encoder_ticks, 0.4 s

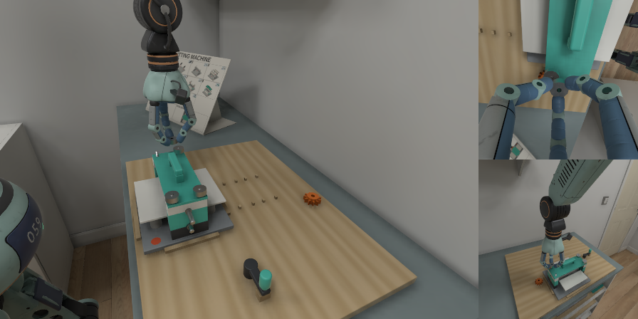R joints -6 15 123 -1 37 -151, 392 39 996, 1 0 -100, -92 39 -1, 19, tips 0 -16 146, 16 9 146, -15 9 146. Torso joints 313. Base. Camera 308 -504 1237, 37 79 -49, 91 -41 3
1983,2221,3444,2037,2467,336,19,0,-16,146,16,9,146,-15,9,146,313,0,0,2048

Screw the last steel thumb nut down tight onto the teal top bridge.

1981,2179,3527,2032,2429,153,4,0,-10,143,7,4,142,-7,4,142,313,0,0,2048
